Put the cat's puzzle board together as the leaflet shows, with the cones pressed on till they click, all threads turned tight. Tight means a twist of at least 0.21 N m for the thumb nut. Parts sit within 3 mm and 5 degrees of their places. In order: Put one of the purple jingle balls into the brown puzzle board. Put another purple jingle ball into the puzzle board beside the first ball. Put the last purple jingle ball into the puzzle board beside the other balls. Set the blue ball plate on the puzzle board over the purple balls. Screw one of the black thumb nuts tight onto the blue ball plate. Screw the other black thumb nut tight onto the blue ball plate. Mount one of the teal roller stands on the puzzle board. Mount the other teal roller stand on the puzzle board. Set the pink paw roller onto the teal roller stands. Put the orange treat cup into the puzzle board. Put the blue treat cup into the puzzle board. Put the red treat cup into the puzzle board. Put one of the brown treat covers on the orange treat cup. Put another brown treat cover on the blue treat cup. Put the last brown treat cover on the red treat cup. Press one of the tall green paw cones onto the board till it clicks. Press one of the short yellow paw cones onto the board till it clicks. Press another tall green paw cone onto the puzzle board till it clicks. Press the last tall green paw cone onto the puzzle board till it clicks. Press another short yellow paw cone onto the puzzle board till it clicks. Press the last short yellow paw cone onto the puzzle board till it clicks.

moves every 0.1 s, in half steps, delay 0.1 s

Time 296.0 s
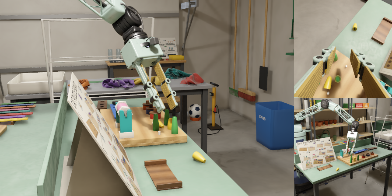C511 R514562534537583458423502437044e397433513

R551502404534504527500
R551502404533504529500
R551502404533506529500
R550506412535506530500
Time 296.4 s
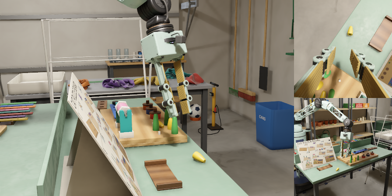C511 R524561513519596477420501440044e409432490

R546510417535504530500
R540526426526502520500
R533546438
R519550465504500502500
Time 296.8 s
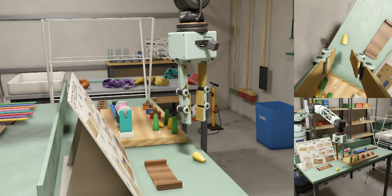C511 R533563495500600498418499442044e422448469

R511544485
R501528498
hold
hold
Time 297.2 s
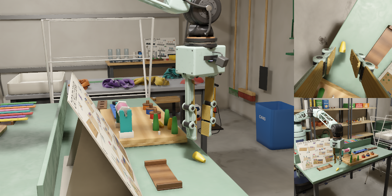C511 R535572490499600500418499442044e425456465

hold
R502512501500500500493
R502524501
R502544501
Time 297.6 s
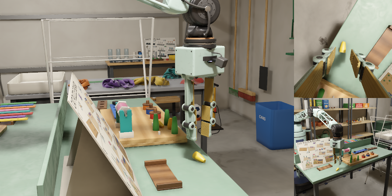C511 R535573491500600500418500442044e425456465

R502554501
R500558500
R500554500
R500540500
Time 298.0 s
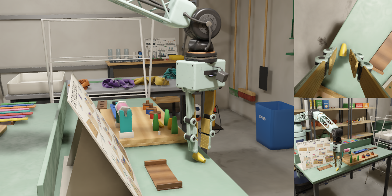C511 R535583491499600500418499442037e426463466

R502532501
R500514500
hold
hold
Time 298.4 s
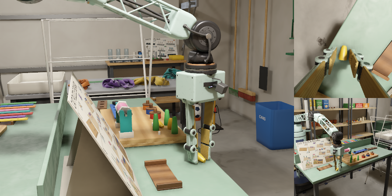C511 R535590491499600500418499442037e427467466

R500500500499500497463
hold
hold
hold
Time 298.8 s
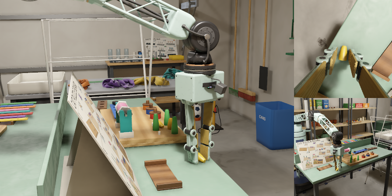C511 R535590491500600500418500442028e427465466

hold
hold
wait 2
R493490497500504500500
R483482495502510501500
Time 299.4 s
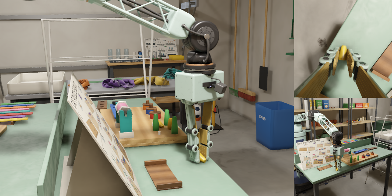C511 R535590491501600500418500442022e427465466

R457482489502522501500
R431494484499536502500
R433500485499546502500
R454496490499552502500
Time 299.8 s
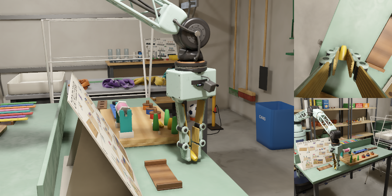C511 R527588489501600500410501456022e423450465

R492502499500548504500
R525504508500536504500
R535510510498520504500
R520518504
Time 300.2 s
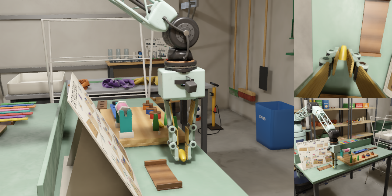C511 R524587488501600500401501488022e422446465

R506514500
R502504501
hold
hold
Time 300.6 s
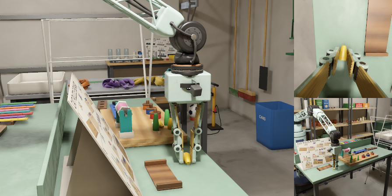C511 R526590489500600500400500491022e423451466

R500502500500500500513
hold
hold
hold
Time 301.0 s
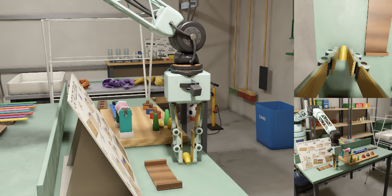C511 R526590489500600500400500491034e423451466

hold
hold
hold
hold
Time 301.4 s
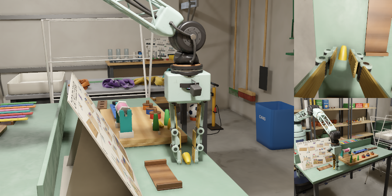C511 R526590489500600500400500491036e423451466

R501496498513500501500
R502492494525500502500
R503488488538502503500
R502488490543502505500
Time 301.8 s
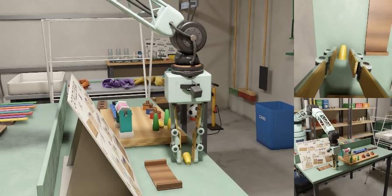C511 R526589489500600507400501491036e424450462

R502490490550502506500
R505494489554502505500
R504498486558502507500
R503502488558502507500
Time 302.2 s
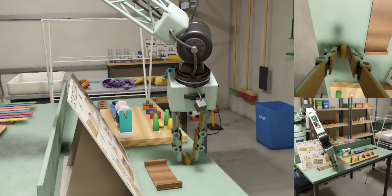C511 R526587487498593537400501493036e426449446

R504504491554502505500
R504506491552502505500
R503508493546502504500
R503510493538502503500
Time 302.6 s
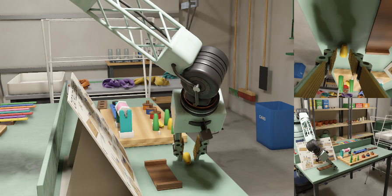C511 R527588485496574567400500494036e430462429

R502506496525502502500
R501502498513502501464
R500500500
hold
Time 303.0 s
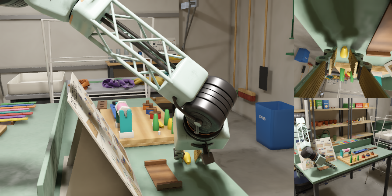C511 R527589484496562578400500495036e432472423

hold
hold
hold
hold
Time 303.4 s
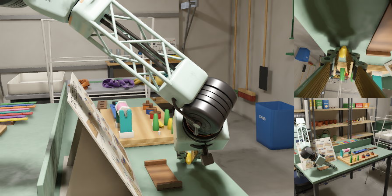C511 R527589484497561579400500496019e432472422

hold
R500484500
R497466501498498499500
R487446505489498495500
R478438512479496493500
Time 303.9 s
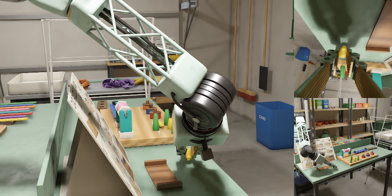C511 R527585484497562579400501496019e431469422

R466434518471494492500
R462436523464492492500
R457438525461490490500
R453436530453488489500
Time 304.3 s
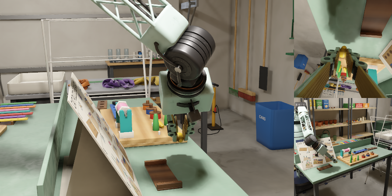C511 R520572488500575566401507493019e425443430

R450434537444488488500
R449442559443484487500
R449456581445482486500
R452478595447480487500
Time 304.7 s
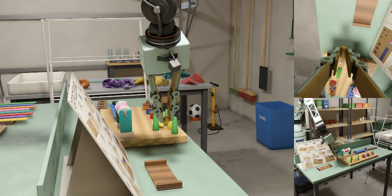C511 R510559498504592538403512481019e412416448

R454490604446478484500
R460498607448478480500
R462500607450478479500
R460498607451478477500
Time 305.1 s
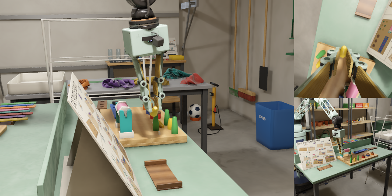C511 R501558519510599506408512462019e401409476

R459498609452478475500
R467508610453480474500
R475518607454482474500
R491534598455484473500
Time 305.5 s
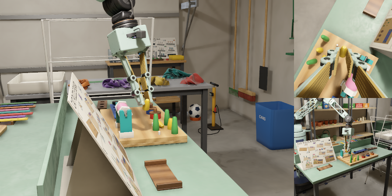C511 R494558541526594477417509445019e390412504

R504546584457488473500
R514552575460490472500
R516554565463492474500
R517550559467492475500
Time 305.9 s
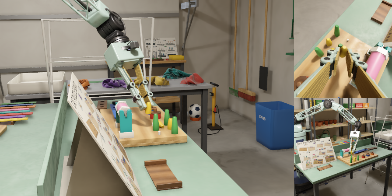C511 R495567558540579454423503437019e386434528

R515548547474492480500
R512542529482494486500
R505532513
R502518505
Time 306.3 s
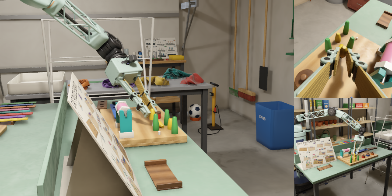C511 R498576566549567443425499434019e384459541

R499504502501498498500
hold
hold
hold
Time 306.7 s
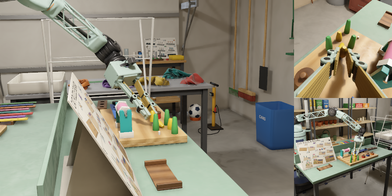C511 R498577566550566444425500433019e384460542

hold
R502504501
R501508503
R501514503498500499500
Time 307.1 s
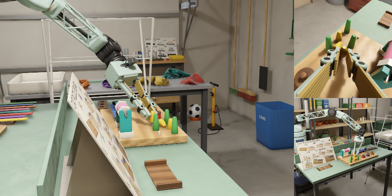C511 R498578566550566444425500434019e384461542

R499514502
R502518501
R500522500
R503528499
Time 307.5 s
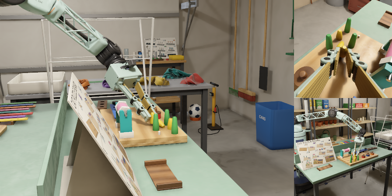C511 R498579566550564443425500434019e384464543

R503532497
R504518495
R506518496
R506520496
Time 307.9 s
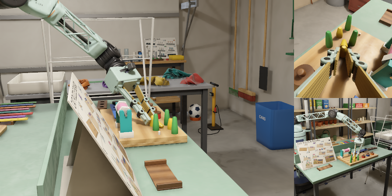C511 R498582566551564443425500434019e384466544

R506518496
R506514496
R503506497
R503500499
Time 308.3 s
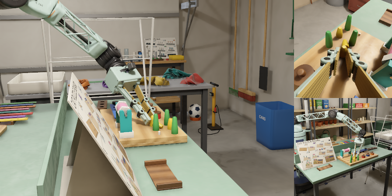C511 R498582566551565443425500434019e384466544

R503494499
R503494499
hold
hold
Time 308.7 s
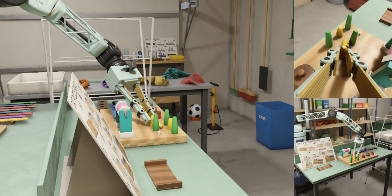C511 R498582566550566444425500434019e384465543

R503494499498500499513
hold
hold
hold
hold
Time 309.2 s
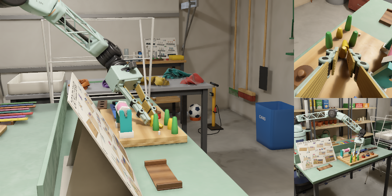C511 R498581566550566443425499434031e384465543

hold
hold
hold
R501500498507500505510
R502498494515498511500
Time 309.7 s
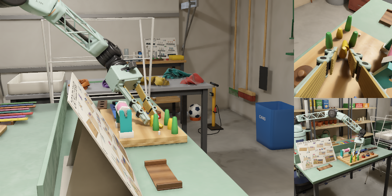C511 R498581566550565443425499434032e384465543

R507496488521498517500
R508498486523498523500
R509500489524498525500
R508500486526496526500
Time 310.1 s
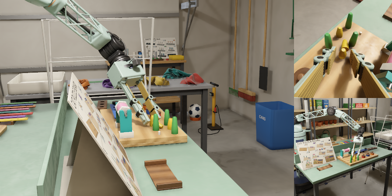C511 R499581564544576452426500433042e387456537

R510500487528496527500
R510500487526496526500
R508498490523498523500
R508500492518498518500
